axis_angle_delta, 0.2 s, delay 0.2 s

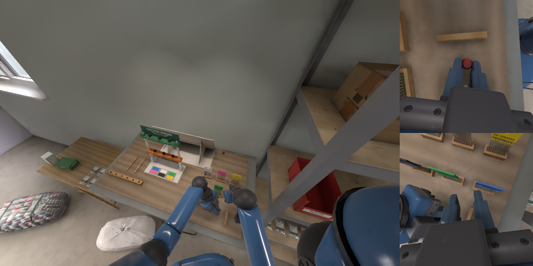R 387 -230 940, 48 -3 -88, -5 -100 1, 24. L 352 -160 826, -35 -36 -87, -71 70 -1, 15. Base. Head -12 44. Camera 111 -17 1673, 71 -14 -69, -20 -98 0

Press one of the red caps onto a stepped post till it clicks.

right position: 0.0 0.0 0.0
left position: 1.5 3.2 5.9; rotation: -0.01 -0.12 0.99 7.3; gripper: 0.0
base: 0.0 0.0 0.0
